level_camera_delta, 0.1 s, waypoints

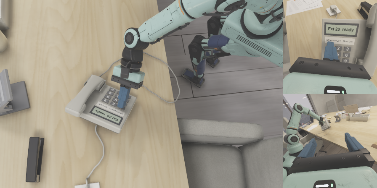R 313 665 1030, -57 14 -81, -80 12 59, 94. L 2 888 234, -19 60 -78, -90 20 38, 0. Camera 1740, 7 95 29, 100 -8 0

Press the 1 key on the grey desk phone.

R500500500 L498506496501501500501
